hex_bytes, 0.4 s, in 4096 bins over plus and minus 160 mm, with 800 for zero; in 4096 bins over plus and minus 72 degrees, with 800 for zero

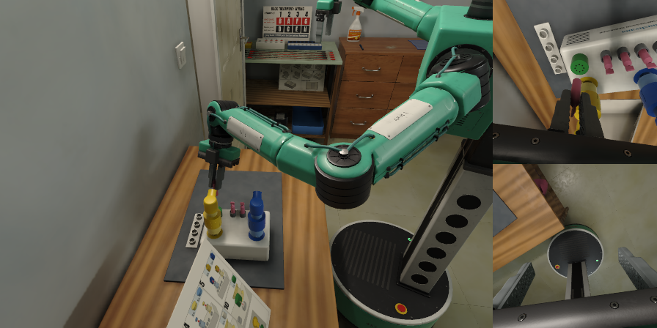R 280 288 1133, 0 100 0, 48 0 88, 110. L -103 563 627, -17 94 -30, 88 0 -47, 12. Base. Camera 764, -1 62 79, 100 2 0

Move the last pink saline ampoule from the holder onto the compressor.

80080080080080080000095CB476A5928808B23EA6800800800
